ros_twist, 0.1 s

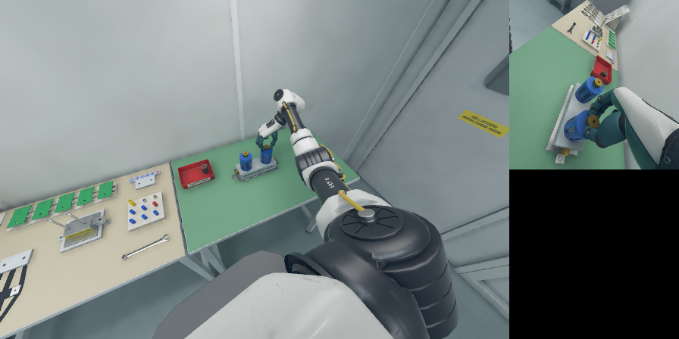R 522 -435 146, 0 0 -100, 37 93 0, 19, tips 17 29 124, 23 62 125, 6 64 125, -10 41 65, -21 39 58. Base. Head -34 50. Camera 57 -49 701, 53 -36 -77, -56 -83 0

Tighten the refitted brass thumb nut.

twist: {linear: {x: -0.004, y: -0.002, z: 0.001}, angular: {x: 0.00, y: 0.00, z: 0.00}}
gripper: {position: 0.003}
thumb: {thumb_x: -0.007, thumb_y: -0.021, thumb_z: 0.014}
index: {index_x: -0.001, index_y: 0.009, index_z: 0.005}
middle: {middle_x: 0.000, middle_y: 0.000, middle_z: 0.000}
ring: {ring_x: 0.000, ring_y: 0.000, ring_z: -0.012}
little: {little_x: 0.001, little_y: 0.010, little_z: -0.011}
cmd_vel: {linear: {x: 0.000, y: 0.000}, angular: {z: 0.00}}
head: {pan: 0.00, tilt: 0.00}
